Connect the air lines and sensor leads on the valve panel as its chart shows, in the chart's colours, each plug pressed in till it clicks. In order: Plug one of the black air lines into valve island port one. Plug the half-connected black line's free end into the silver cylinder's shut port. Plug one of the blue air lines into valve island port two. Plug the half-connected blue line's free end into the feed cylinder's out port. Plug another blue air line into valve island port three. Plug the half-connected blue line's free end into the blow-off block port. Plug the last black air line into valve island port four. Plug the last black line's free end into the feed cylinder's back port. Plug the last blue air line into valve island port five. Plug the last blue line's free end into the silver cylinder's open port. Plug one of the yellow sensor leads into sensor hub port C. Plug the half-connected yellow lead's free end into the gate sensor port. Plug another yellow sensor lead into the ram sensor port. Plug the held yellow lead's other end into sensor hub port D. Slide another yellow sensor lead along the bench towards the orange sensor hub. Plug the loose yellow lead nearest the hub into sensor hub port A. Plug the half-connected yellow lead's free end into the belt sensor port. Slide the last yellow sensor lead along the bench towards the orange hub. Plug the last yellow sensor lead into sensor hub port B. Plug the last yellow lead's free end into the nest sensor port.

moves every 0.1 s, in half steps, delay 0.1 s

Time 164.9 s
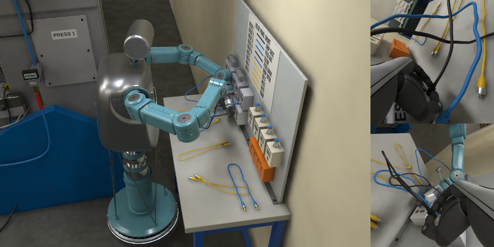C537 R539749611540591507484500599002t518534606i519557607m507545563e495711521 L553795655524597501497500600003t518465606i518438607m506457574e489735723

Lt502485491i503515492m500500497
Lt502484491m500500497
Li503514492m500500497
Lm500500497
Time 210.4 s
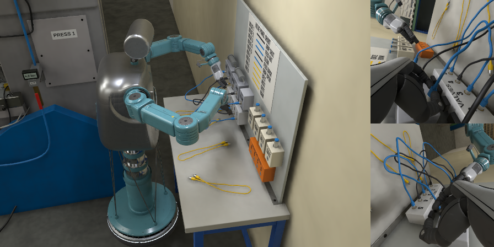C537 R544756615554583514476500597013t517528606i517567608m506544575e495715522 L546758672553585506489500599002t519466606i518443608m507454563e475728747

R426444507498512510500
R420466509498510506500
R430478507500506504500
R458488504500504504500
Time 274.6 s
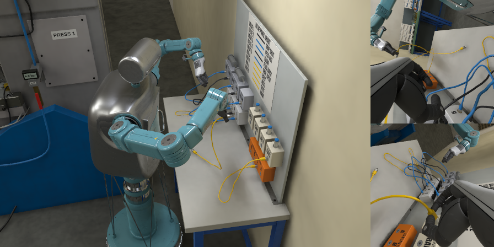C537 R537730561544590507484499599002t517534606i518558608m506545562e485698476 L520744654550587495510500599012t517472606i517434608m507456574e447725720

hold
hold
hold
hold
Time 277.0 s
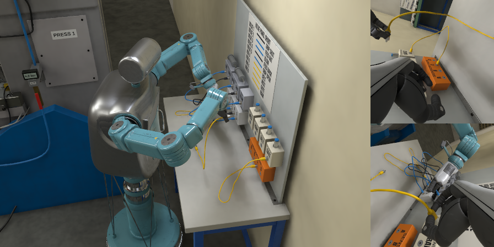C537 R537730561543590507484500599002t517534606i518558608m506545562e485698476 L537755607549586516473498596012t517472606i517434608m507456574e499706694

L460548489500436494500
L458550490502438494500e564514390
L456552492502438496500e555518374
L454552492504436496500e547518368
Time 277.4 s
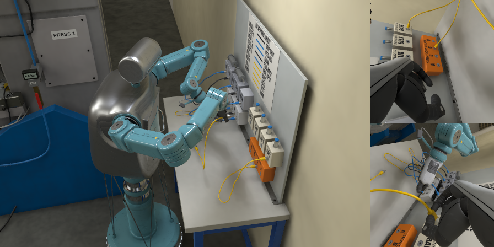C537 R537730562543590507484500599002t517534606i518558608m506545562e485698476 L529765605540584536434499575012t517472606i517434608m507456574e513708675

L454554492504436498500e531506361
L454556490506436498500e519496365
L454554492506436498500e505496372
L454554492504436498500e496504388
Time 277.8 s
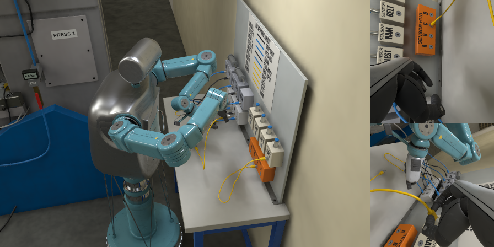C537 R537731562543590507484500599002t517534606i518558608m506545562e485698476 L519776604521582553408499538012t517472606i517434608m507456574e520710647

L454556494504438500500e495532414
L456564494504440500500e496562436
L460570495502446500500e494574452
L474576497502464498500e493574470
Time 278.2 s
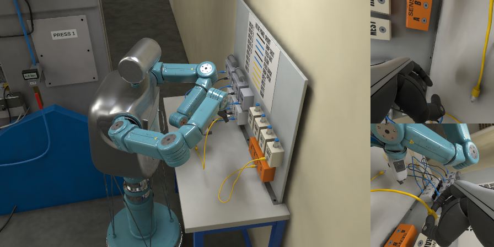C537 R537730561543590507484500599002t517534606i518558608m506545562e485698476 L509788603496580560400499494012t517472606i517434608m507456574e519716628

L488574500500484500500e494570490
L496548500e496546500
L500518500
hold
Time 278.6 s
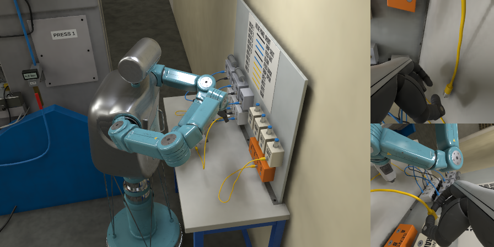C537 R537730562543590507484500599002t517534606i518558608m506545562e485698476 L505802602486580559403500478012t517472606i517434608m507456574e517729624

hold
hold
L498520498500502500500
L496538498502502500500e492536490
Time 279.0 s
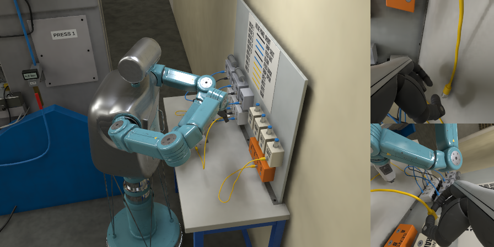C537 R537730562543590507484500599002t517534606i518558608m506545562e485698476 L505802602486580559402500478012t517472606i517434608m507456574e517730625

L496544498e492544496
L498536498e494536500
L498522500e496520500
Le498508500
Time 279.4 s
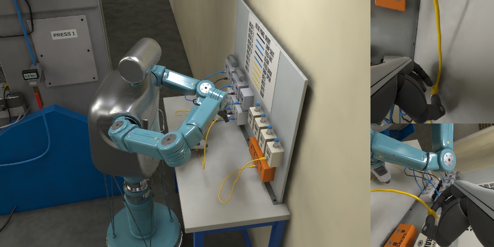C537 R537730562543590507484500599002t517534606i518558608m506545562e485698476 L504810602487579560402500479012t517472606i517434608m507456574e516737624

L500502500
Lt500497500i500503500
Lt500495500i500505500
hold
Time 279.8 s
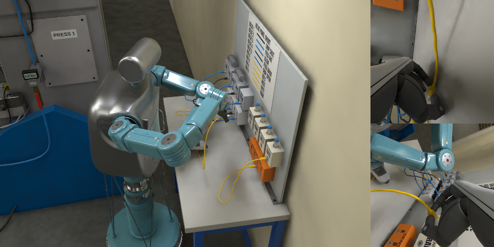C537 R537730562543590507484500599002t517534606i518558608m506545562e485698476 L504811602487579560402500479010t517471606i518435607m507456574e516738624

Li501505500
Li500504500
Lt500499500i500504500
Lt501501500i500500501
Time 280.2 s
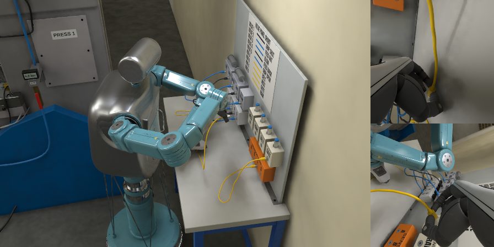C537 R537730562543590507484500599002t517534606i518558608m506545562e485698476 L504811602487579559402500479004t517467606i518440607m507456574e516737624

Lt501496497i501505497m500500499
Lt502489494i502511494m500500497
Lt502484491i503515491
L500498500t501487494i502513493m500500497
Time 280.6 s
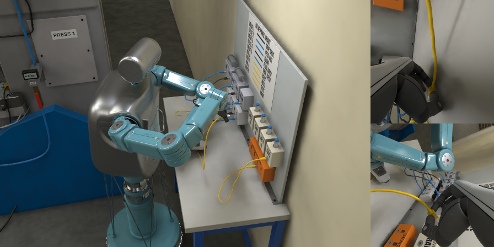C537 R537730562543590507484500599002t517534606i518558608m506545562e485698476 L504811602487579559402500479002t518466605i518441607m507456572e516738624

L500478496t502486493i503515492m500500497e502480496
L500458492m500500497e504458490
L502442490t503486494i499514492m500500497e506444490
L500444490t502490496i501511494m500500497e504448490
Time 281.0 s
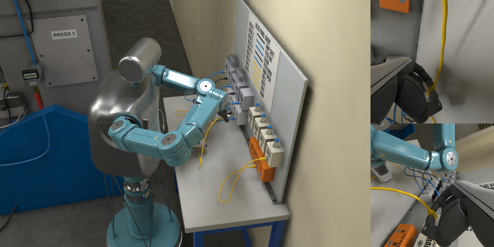C537 R537730562543590507484500599002t517534606i518558608m506545562e485698476 L504805601487580559402500479001t517465605i519442607m507456568e517733623

L500464494t501494498i501508497m500500497
L500486498m500500497
Li502508496
Lt501493497m500499498
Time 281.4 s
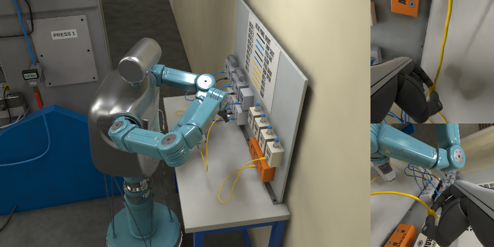C537 R537730562543590507484500599003t517534606i518558608m506545562e485698476 L504799600487579559402500479001t518465606i518442608m507456564e517726622

hold
hold
hold
hold
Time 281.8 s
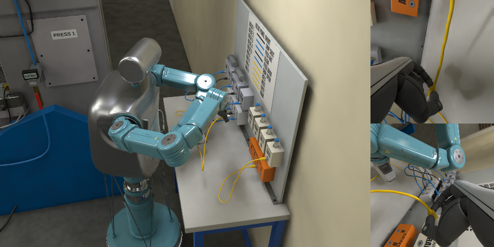C537 R537730562543590507484500599003t517534606i518558608m506545562e485698476 L505799600487579559402500479002t518465606i519442608m507455563e517726622

hold
hold
hold
hold
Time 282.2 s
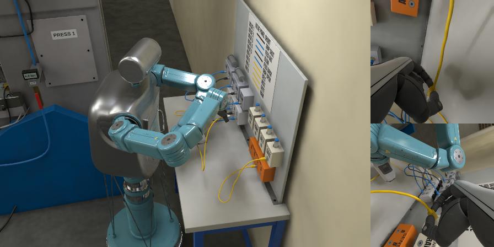C537 R537730562543590507484500599003t517534606i518558608m506545562e485698476 L505799600487579559402500479002t518465606i519442608m507455563e517726622

hold
R509508470 L524476507
R518516439 L550452512
R527524415500500502500 L568434513500502500500e509428540
